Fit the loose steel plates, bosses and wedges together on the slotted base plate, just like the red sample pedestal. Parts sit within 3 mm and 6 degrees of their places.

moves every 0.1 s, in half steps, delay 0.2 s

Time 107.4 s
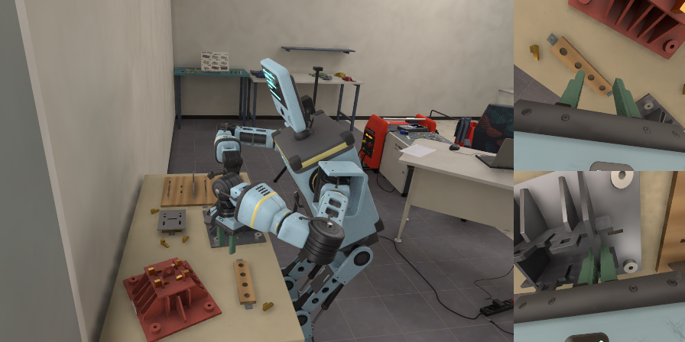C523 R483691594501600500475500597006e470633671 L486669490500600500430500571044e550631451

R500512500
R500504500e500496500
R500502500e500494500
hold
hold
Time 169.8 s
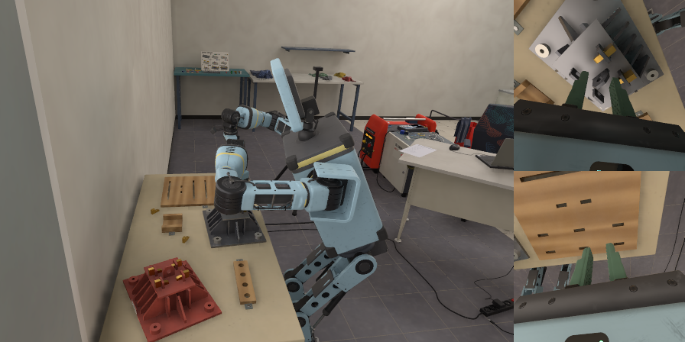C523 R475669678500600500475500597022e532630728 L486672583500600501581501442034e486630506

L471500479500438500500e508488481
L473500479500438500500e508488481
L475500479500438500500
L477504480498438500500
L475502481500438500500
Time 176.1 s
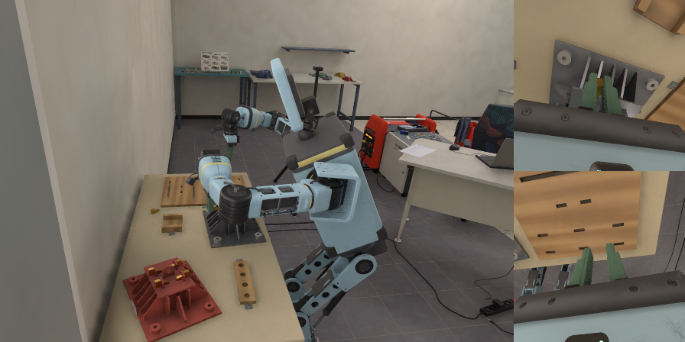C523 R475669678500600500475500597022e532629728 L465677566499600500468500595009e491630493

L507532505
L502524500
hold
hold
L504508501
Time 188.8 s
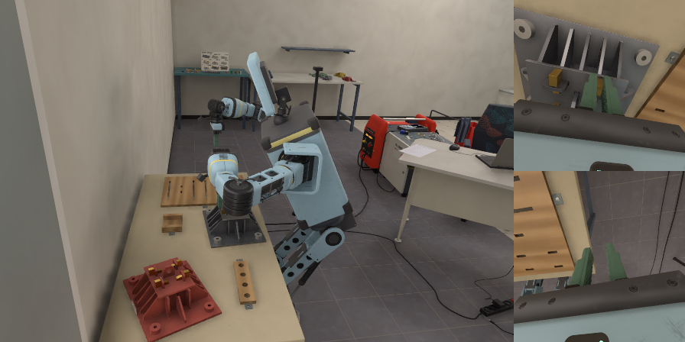C523 R452669726500600500474500597022e510629776 L472683585499600500475500597009e492634510

hold
hold
hold
hold
L499476496
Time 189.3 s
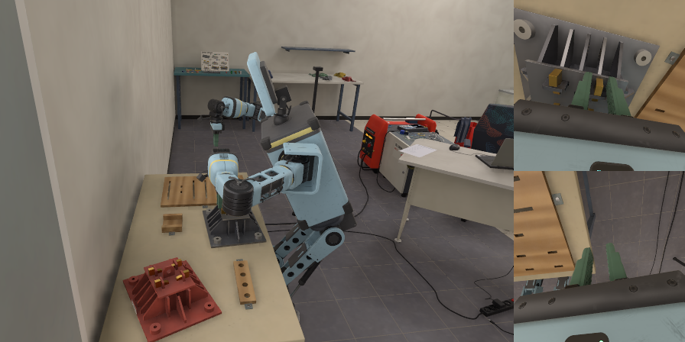C523 R452669726500600500474500597022e510629776 L472683585499600500475500597024e492634510

L499454486
L496458465
L495474440
L495486418500500498500
L494490401500500498540
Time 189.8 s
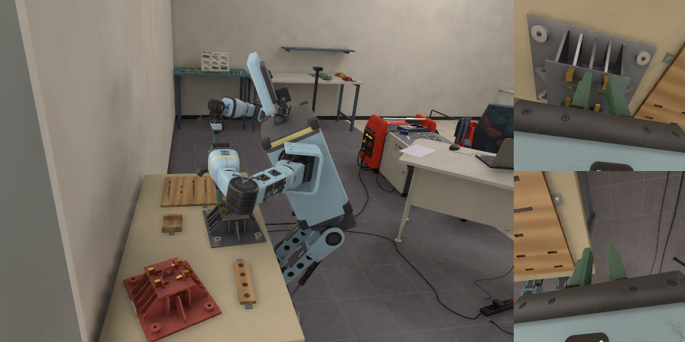C523 R452669726500600500474500597022e510629776 L471675577499600500475500597024e499631505

L490492397500500500540
L490490397500500500540
L492490397498500500540
L492490397498500500540
L491490395500500500540
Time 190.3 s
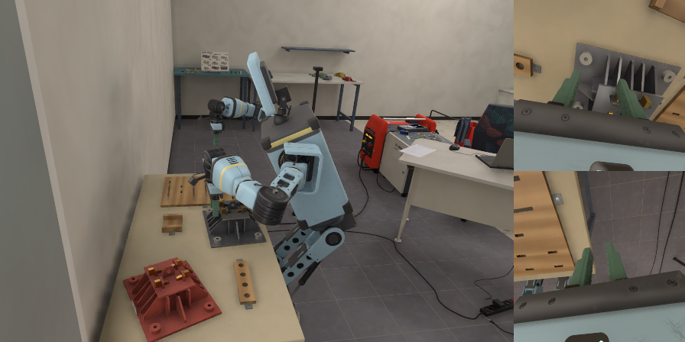C523 R452669726500600500474500597022e510629776 L469672549500600500475500597069e522632494

L491492395
L492492397
L491490403
L493492417498500500500
L495494438
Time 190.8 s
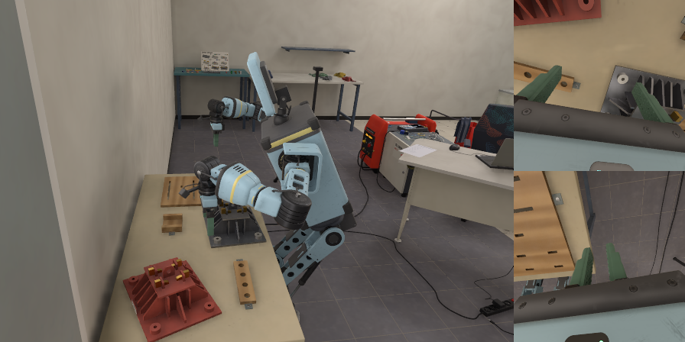C523 R452669726500600500474500597022e510629776 L466670524500600501475499597109e534632492

L498496467
hold
hold
hold
hold
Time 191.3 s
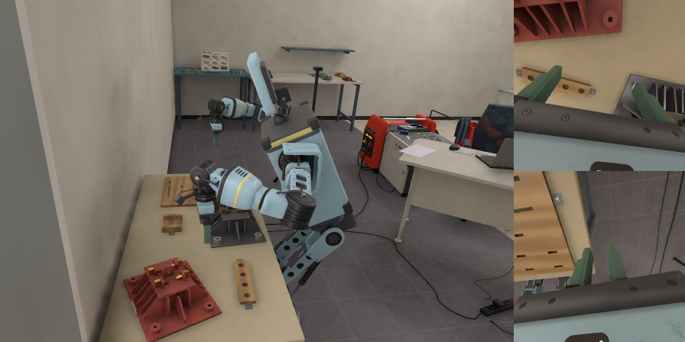C523 R452669726500600500474500597022e510629776 L465669513500600500475500597109e538632491

hold
hold
hold
hold
hold
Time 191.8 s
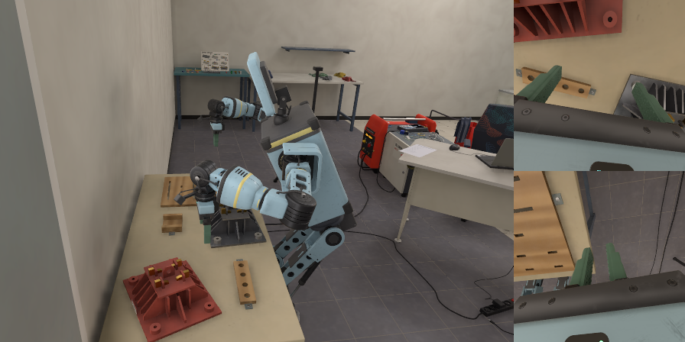C523 R452669726500600500474500597022e510629776 L465669513500600500475500597109e538632491

hold
hold
hold
hold
hold
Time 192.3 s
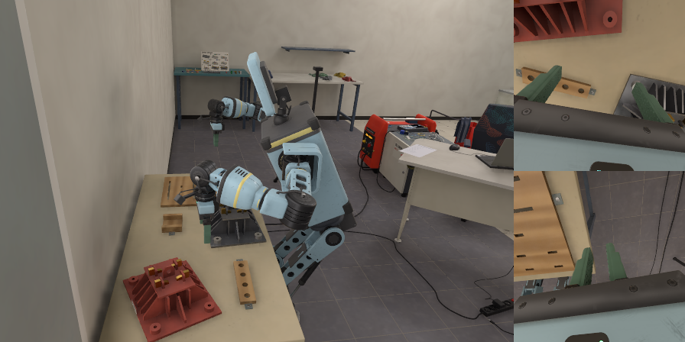C523 R452669726500600500474500597022e510629776 L465669513500600500475500597109e538632491

done
